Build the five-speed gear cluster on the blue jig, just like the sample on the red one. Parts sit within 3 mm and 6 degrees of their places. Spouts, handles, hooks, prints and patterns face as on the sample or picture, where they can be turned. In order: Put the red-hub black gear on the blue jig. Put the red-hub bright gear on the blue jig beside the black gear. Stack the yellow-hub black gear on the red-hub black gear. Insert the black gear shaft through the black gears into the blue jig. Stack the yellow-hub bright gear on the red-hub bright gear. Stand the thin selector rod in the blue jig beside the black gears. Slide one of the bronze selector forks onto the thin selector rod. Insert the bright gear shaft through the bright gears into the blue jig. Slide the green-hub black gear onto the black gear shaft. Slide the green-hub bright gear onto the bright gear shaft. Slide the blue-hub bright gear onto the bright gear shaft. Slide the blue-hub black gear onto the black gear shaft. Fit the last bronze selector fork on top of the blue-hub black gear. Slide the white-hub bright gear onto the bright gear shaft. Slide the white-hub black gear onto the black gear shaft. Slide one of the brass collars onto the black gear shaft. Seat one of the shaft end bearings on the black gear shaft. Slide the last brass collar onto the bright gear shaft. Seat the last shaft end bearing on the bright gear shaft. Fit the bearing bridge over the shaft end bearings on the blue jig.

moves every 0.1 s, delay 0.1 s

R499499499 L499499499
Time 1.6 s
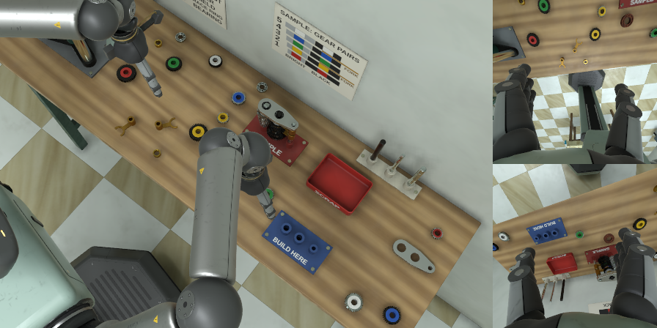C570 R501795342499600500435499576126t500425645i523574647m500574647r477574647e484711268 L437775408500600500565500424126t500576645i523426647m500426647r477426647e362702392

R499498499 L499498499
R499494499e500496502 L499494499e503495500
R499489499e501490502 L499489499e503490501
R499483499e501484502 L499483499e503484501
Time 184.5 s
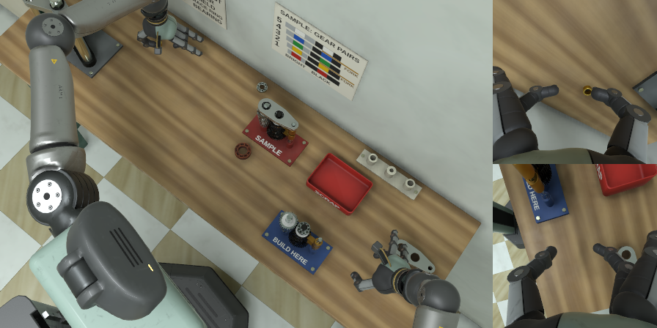C570 R574838306470588536577500564058t500462645i523602629m500537647r477602629e568767212 L437848470501600501400501500046t500533629i523398630m500469631r477398630e396751412

L484518523500486500500e523521503
L491516512500487500500
L495510504500492500500
hold
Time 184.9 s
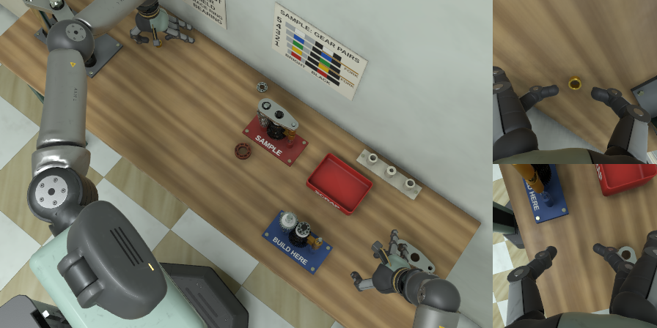C570 R574838306470588536577500564058t500462645i523602629m500537647r477602629e567767212 L433855477501600500401501483046t500533629i523398630m500469631r477398630e402758413

hold
hold
hold
hold
L501498498
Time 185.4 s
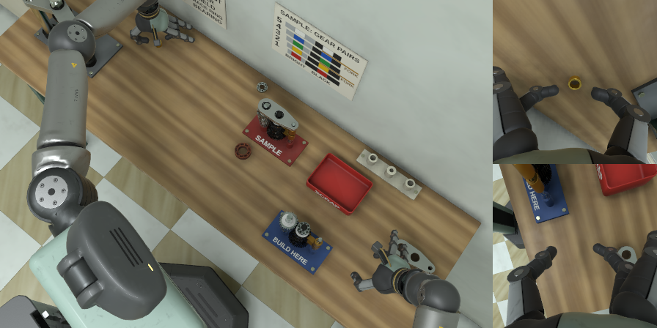C570 R574838306469588536577500564058t500462645i523602629m500537647r477602629e567767212 L433855478501600500402501482046t500533629i523398630m500469631r477398630e403758413

L501498497
hold
hold
hold
L499505499t500498500i500499499m500504500
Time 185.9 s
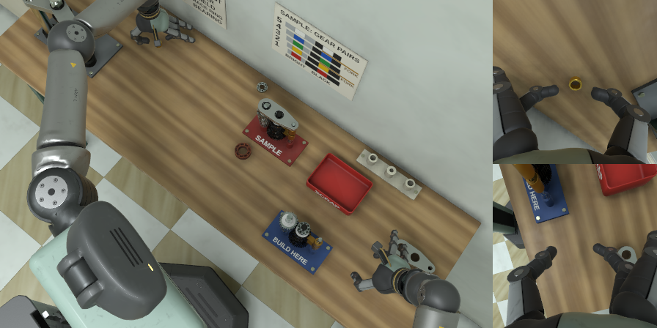C570 R574838306469588536577500564058t500462645i523602629m500537647r477602629e568767212 L433855477501600500402501482046t500533629i523398630m500469631r477398630e403758413

L499510498t500496500m500505500
L500511498m500505500
L500509499t500495500m500505500
L499506499t500495500m500505500
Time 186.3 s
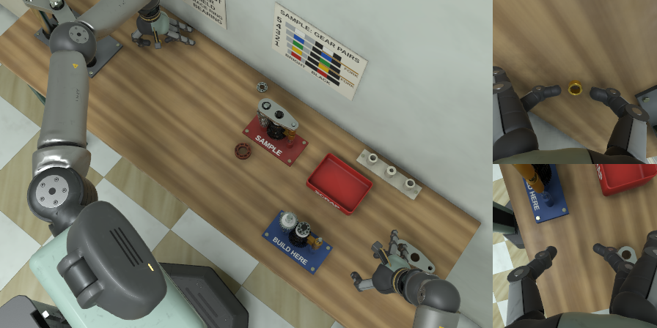C570 R574838306469588536577500564058t500462645i523602629m500537647r477602629e568767212 L433858477501600500402501482040t500531629i523399630m500473631r477398630e403760413

L499504499t500495500m500505500
Lm500505500
Lt500497500m500505500
Lt500497500m500505500
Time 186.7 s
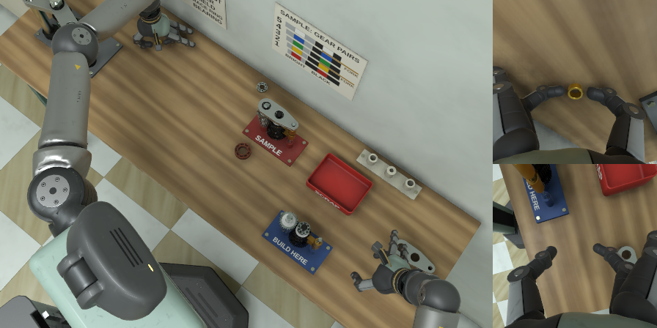C570 R574838306469588536577500564058t500462645i523602629m500537647r477602629e568767212 L433860477501600500402501482028t500526629i523399630m500479630r477398630e404761413

Lt500497500m500505500
Lt500496500m500505500
Lt500496500m500505500
Lt500496500m500505500
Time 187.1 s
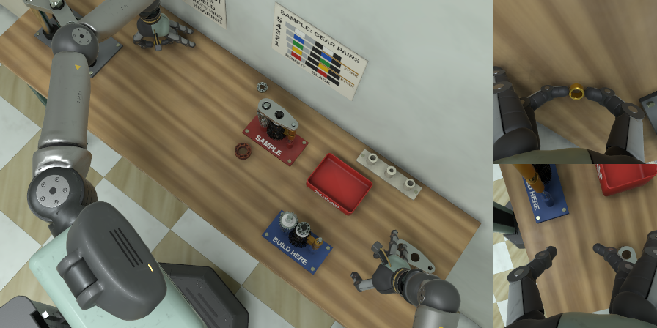C570 R574838306469588536577500564058t500462645i523602629m500537647r477602629e568767212 L433860477501600500402501482021t500523629i523399630m500484630r477398630e404761413

Lt500499500i500499499m500502499
Lt500496498i500501501m500508496r500502502
Lt500492496i500505504m500513492r500505504
Lt500492496i500507506m500514492r500508506
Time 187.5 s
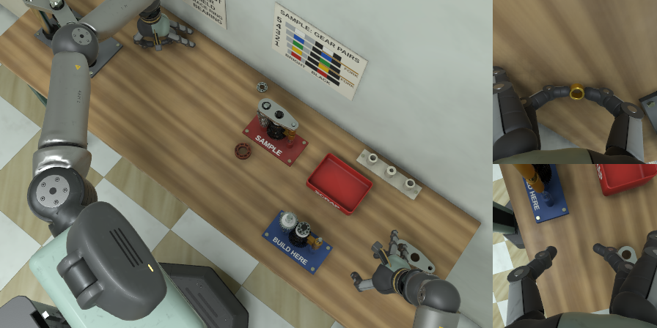C570 R574838306469588536577500564058t500462645i523602629m500537647r477602629e568767212 L433860477501600500402501482017t500521628i523399631m500487630r477399631e404761413

L499499498t500490496i500508506m500514492r500507506
L499494498i500506505
L500487496i500507505m500515492r500506505
L505479487i500507505r500506505
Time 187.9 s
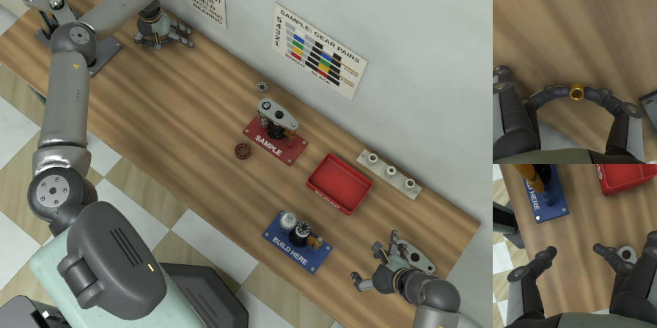C570 R574838306469588536577500564058t500462645i523602629m500537647r477602629e568767212 L433858477501600500402501482016t500520628i523406636m500487630r477406636e403760413

L512473477
L517473466i500506504r500504503
L520477458
L520481454
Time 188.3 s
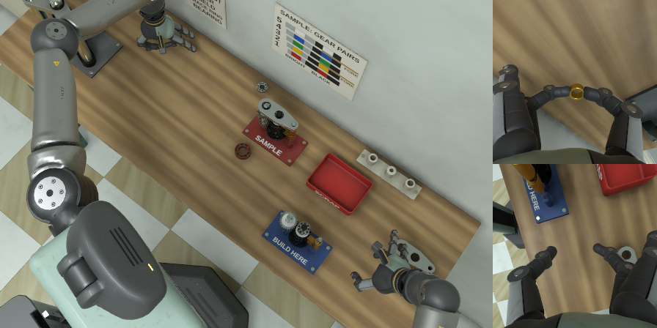C570 R573838306469588536577500564058t500462645i523602629m500537647r477602629e567767212 L440847464501600501402501482016t500520628i523413641m500487630r477410640e392754411

L518485453e485492496
L518486451
L517487450
L516488450e495492498
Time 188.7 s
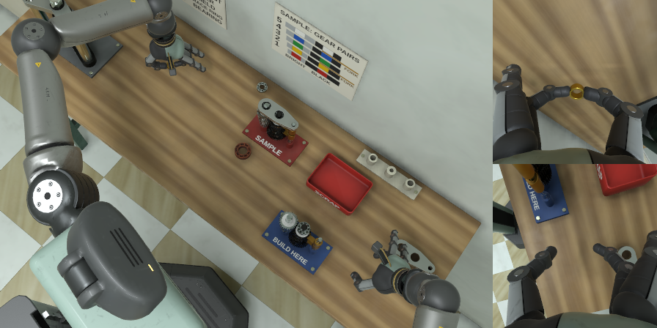C570 R574838306469588536577500564058t500462645i523602629m500537647r477602629e568767212 L447842446501600501402501482016t500520628i523414642m500487630r477411640e386752410

L516488450e500490499
L516488450e503492500
L516489451e508491501
L518488451e514485501
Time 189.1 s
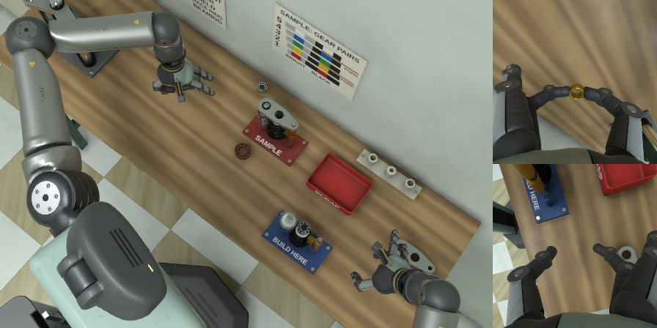C570 R574838306469588536577500564058t500462645i523602629m500537647r477602629e568767212 L455837422501600501402501482016t500520628i523414642m500487630r477411640e385748409

L519488452
L521488452e524484502
L523488453e530479501
L526488456e536479500
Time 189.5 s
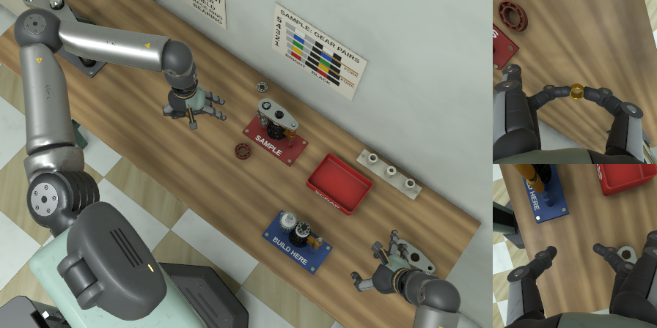C570 R574838306469588536577500564058t500462645i523602629m500537647r477602629e568767212 L465832401500600501402501482016t500520628i523414642m500487630r477411640e395740410

L527488457
L530488458
L532488460e545476492
L534488461e549474487
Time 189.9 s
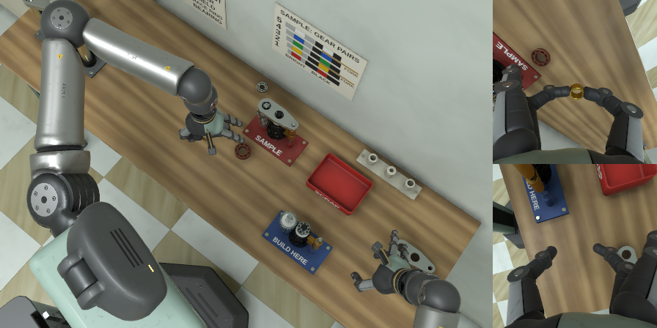C570 R574838306469588536577500564058t500462645i523602629m500537647r477602629e568767212 L476828385500600500402500482016t500520628i523414642m500487630r477411640e407735409

L534488463e547481486
L536488463e547488485
L536488465e546490483
L536488465e544492481
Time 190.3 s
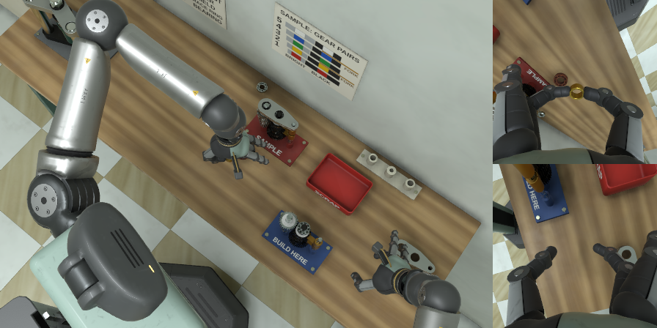C570 R574838306469588536577500564058t500462645i523602629m500537647r477602629e568767212 L493822368500600500402500482016t500520628i523414642m500487630r477411640e433724401

L537488465e544493478
L536489465e542494475
L536489464
L534490463
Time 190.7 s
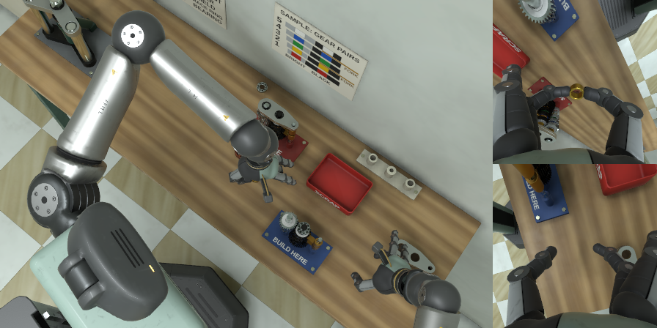C570 R574838306469588536577500564058t500462645i523602629m500537647r477602629e568767212 L508818354500600500402500482016t500520628i523414642m500487630r477411640e447722394

L533492462
L530496463e534500469
L526501466e530501470
L517506476
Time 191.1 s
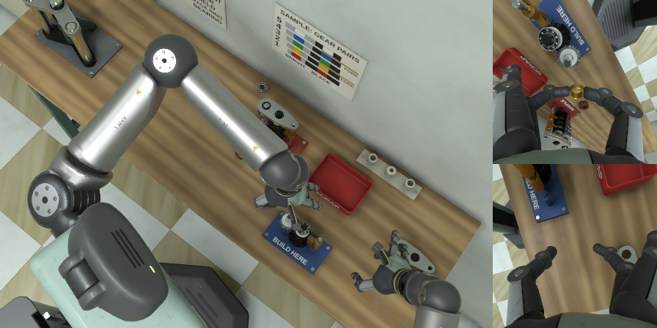C570 R574838306469588536577500564058t500462645i523602629m500537647r477602629e568767212 L522816338500600500402500482016t500520628i523414642m500487630r477411640e463721381

L508510487
L502507495
L499502499
hold
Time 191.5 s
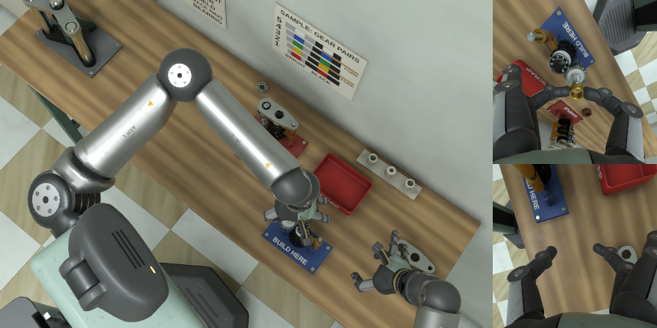C570 R574838306469588536577500564058t500462645i523602629m500537647r477602629e568767212 L526819332500600500402500482016t500520628i523414642m500487630r477411640e469723375

hold
hold
hold
L498500501
L497500502
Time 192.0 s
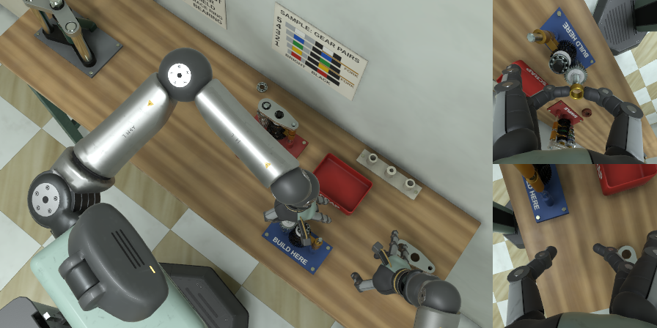C570 R574838306469588536577500564058t500462645i523602629m500537647r477602629e568767212 L526819332500600500402500482016t500520628i523414642m500487630r477411640e469723375

hold
hold
hold
L500500501
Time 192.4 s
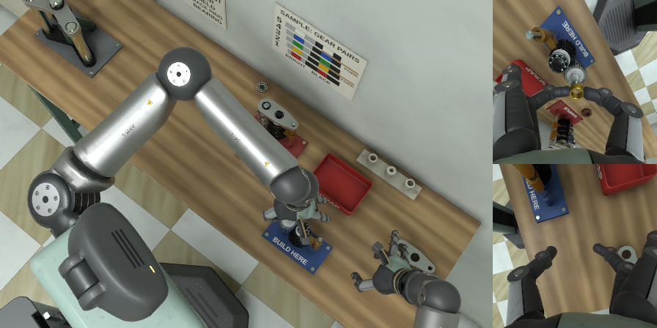C570 R574838306469588536577500564058t500462645i523602629m500537647r477602629e568767212 L526819333500600500402500482016t500520628i523414642m500487630r477411640e469723375

L501502501
L500505501
L499507500
L498509500
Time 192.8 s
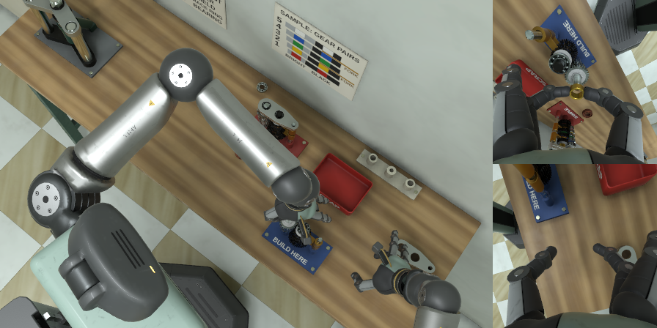C570 R574838306469588536577500564058t500462645i523602629m500537647r477602629e568767212 L527821333500600500402500482016t500520628i523414642m500487630r477411640e470725375

L498510500
L498513500
L499514500
L499512500
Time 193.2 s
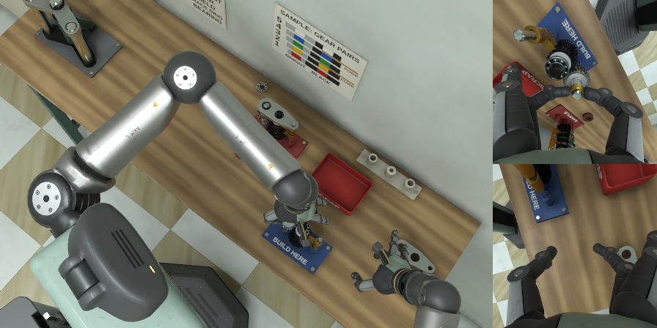C570 R574838306469588536577500564058t500462645i523602629m500537647r477602629e568767212 L526826333500600500402500482016t500520628i523414642m500487630r477411640e471727376

L498509500
hold
hold
hold
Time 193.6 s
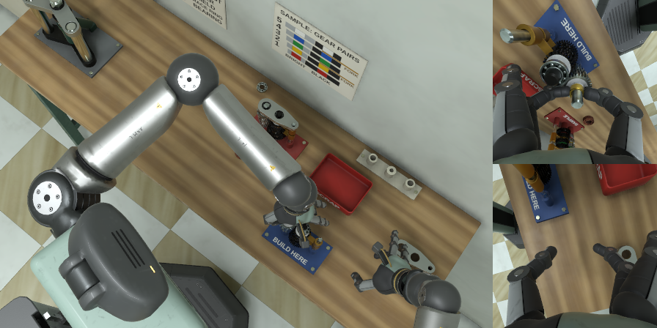C570 R574838306469588536577500564058t500462645i523602629m500537647r477602629e568767212 L526829333500600500402500482016t500520628i523414642m500487630r477411640e472730376

R507500504498497498500t500498500m500502500e505493515 L499500500t500493497m500512493
R518502508496495496500t500497500m500503500e508485527 L499501500t500498499m500504498
R530503513495494495500e510480539 Lt500501500m500500501
R539506516495494495500e508477548 Lm500499500
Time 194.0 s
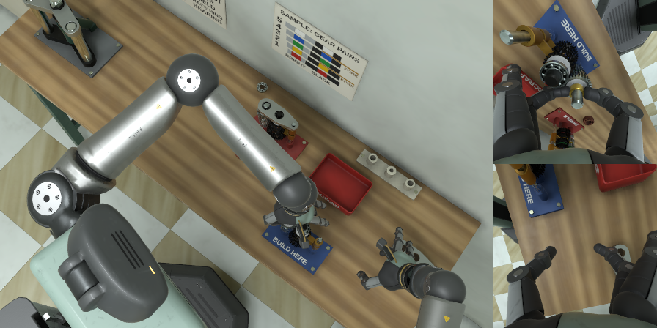C570 R579839308471590531573500568061t500460645i523602629m500539647r477602629e569764217 L526830333500600500402500482017t500521628i523414642m500486630r477411640e472730376

R544508518495495495500e504476557 Lt500501500
R546510517495495495500e502485561 L498499500t500501500m500499500
R541514515496495494500 L498490500t500503500m500497500
R531519511496495494500 L498481503t500507501i500494496m500491499r500495497
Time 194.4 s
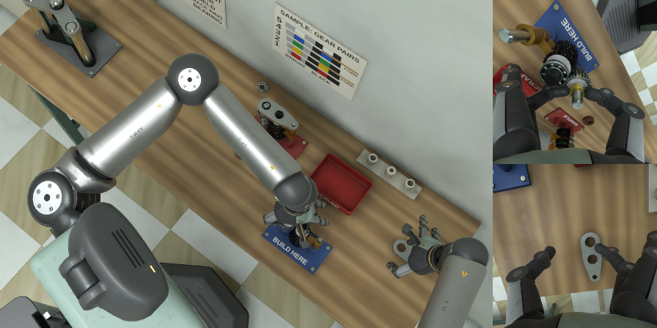C570 R601845316475595521566500575063t500459645i523602629m500540647r477602629e571755246 L526828333500600500402500482021t500523629i523414642m500484631r477411640e472729376

R518520507496494494500 L497473510501504500500t500510501i500491494m500488499r500491493e490482500
R506518504496495495500 L496470520501507500500t500511501i500491493m500487500e485478503
R500510500497497496500 L493474533501509500500t500507501i500492494r500494496
R498503500499499498500 L492481544501510500500t500503500i500492494
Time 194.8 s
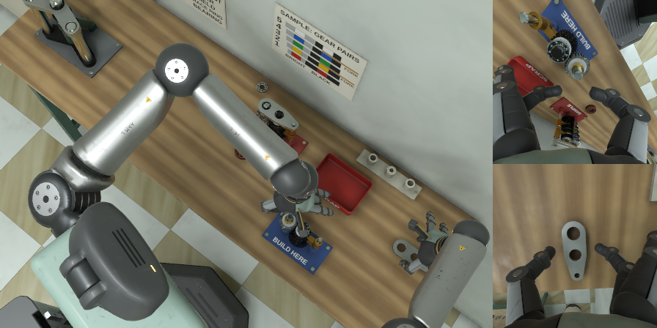C570 R607852317480597515561501579063t500459645i523602629m500540647r477602629e569758257 L526818339500600501401500489042t500532629i523406636m500472630r477407637e468723377

L491489550502511500500t500500499i500493494r500492493
L492495552502511500500i500496496r500494495
L492499552502510500500t500499500i500497497r500494495e481497514
L491501551502510500500e482498512
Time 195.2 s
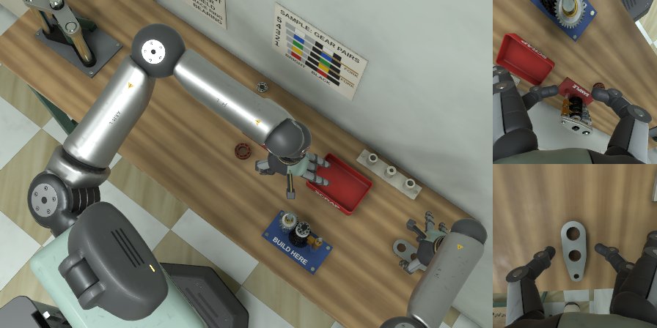C570 R607852318481597514561500579063t500459645i523602629m500540647r477602629e569758257 L523814361501600503400501505046t500533628i523401633m500469630r477399631e457719385

L490501552502510500500r500499499e483500512
R498498499 L491502552501510500500e485502512
L491502552501511500500e487502510
L491503552502511499500e488503509
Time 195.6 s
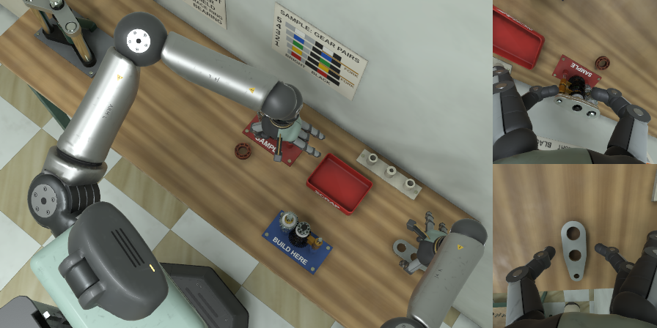C570 R607852317481597515561500579063t500459645i523602629m500540647r477602629e569758257 L519815384501600505402500521046t500533629i523401632m500469630r477398629e449718390

L491502551502510499500e489505509
L491502551502510499500e491512512
L491504551502510499500i500496496e493516513
L491507550502510500500e495520513
